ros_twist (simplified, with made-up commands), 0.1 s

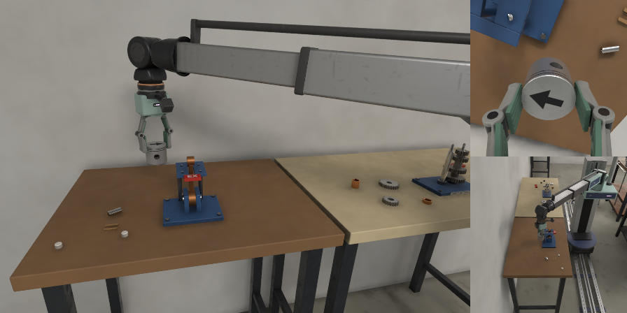R 778 -604 168, 0 -1 -100, 91 42 0, 53. Camera 741 123 399, -22 -91 -35, -97 23 3

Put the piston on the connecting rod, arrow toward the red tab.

twist: {linear: {x: -0.024, y: 0.060, z: 0.092}, angular: {x: 0.06, y: -0.05, z: -1.32}}
gripper: {position: 0.043}
